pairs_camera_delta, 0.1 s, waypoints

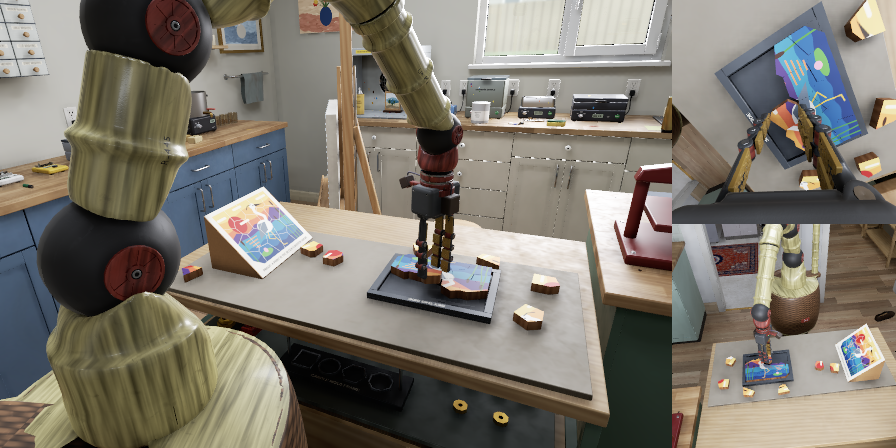R 203 86 897, 4 92 38, 79 -26 56, 45. Base. Camera 1359, -3 -92 -38

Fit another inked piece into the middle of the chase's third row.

position x=+0 y=+4 z=+2 rotation rx=+0.0 ry=-0.1 rz=+0.0 grip=-9 | base forward=+0 left=+1 turn_left=+0.0
